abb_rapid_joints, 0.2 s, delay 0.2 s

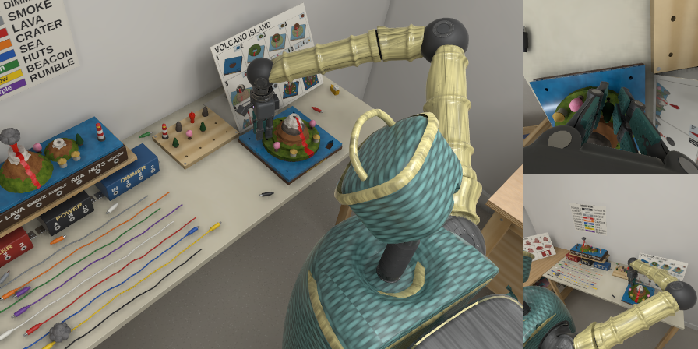R joints 119 38 51 103 107 71 -20, 742 -198 85, -2 -8 -100, 96 -26 0, 19. Torso joints 579. Base. Camera -184 469 1204, 52 -39 -76, -53 -85 6
MoveAbsJ [119.1,37.9,51.1,103.4,107.2,70.9,-20.4], vmax, fine, tool0;
g_MoveTo 19.4;
Set_torso [579.5];
Set_base [0.0,0.0,0.0];

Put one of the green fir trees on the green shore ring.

MoveAbsJ [118.4,37.8,50.8,103.5,106.6,70.1,-20.1], vmax, fine, tool0;
g_MoveTo 15.1;
